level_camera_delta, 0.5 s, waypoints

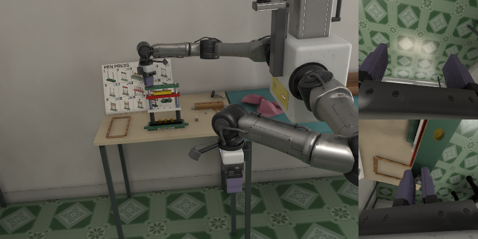R -206 611 1665, 0 100 0, 53 0 -85, 14. L 98 579 783, 0 100 0, -2 0 100, 94. Base. Camera 1628, -4 45 89, 100 8 0

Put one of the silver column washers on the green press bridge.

R499505501500500500486 L500500500 B500500500
